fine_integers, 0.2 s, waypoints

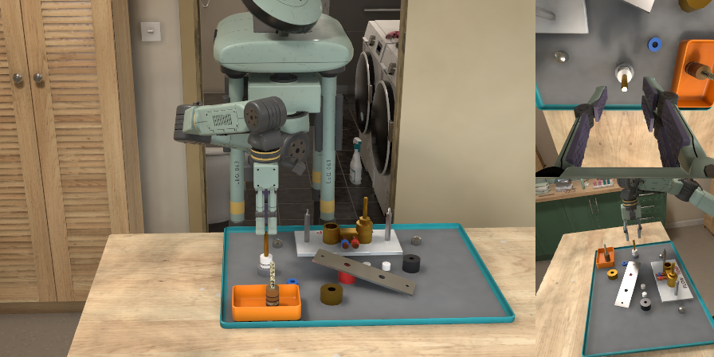R 754 -67 135, 0 0 -100, 100 0 0, 46. Base. Camera 2307 -104 879, -92 2 -38, 3 100 0
75449,-6678,13533,22173,22229,57,4578,0,0,0

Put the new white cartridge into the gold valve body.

75449,-6678,9533,22051,22338,39,4580,-26,45,-2
